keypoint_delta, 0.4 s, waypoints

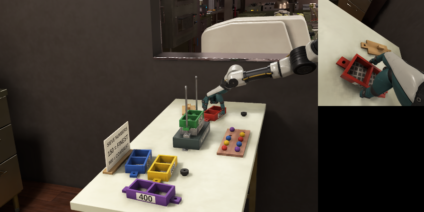R 250 585 1711, 0 100 0, -83 0 56, 86, tips 15 -3 124, 24 96 127, 6 100 126, -10 40 66, -21 39 59. Base. Camera 1375, -1 31 95, 100 5 0

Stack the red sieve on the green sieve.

R501502499494500505504500498t500507500i500508498m500493500r500500500l500500500 B500500500
